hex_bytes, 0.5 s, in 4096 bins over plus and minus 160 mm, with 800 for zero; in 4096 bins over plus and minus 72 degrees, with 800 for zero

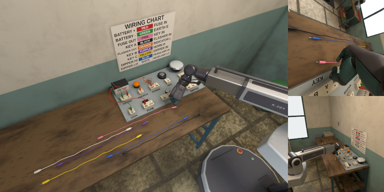R 182 758 606, -22 93 28, -40 18 -90, 4, tips 18 31 104, 18 65 105, 6 36 87, -8 31 78, -18 32 70. Base. Camera 841, -2 76 65, 100 3 0

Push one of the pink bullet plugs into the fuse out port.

7E488985E80B99659CF42800800800800800800800800800800800800800800800800800800
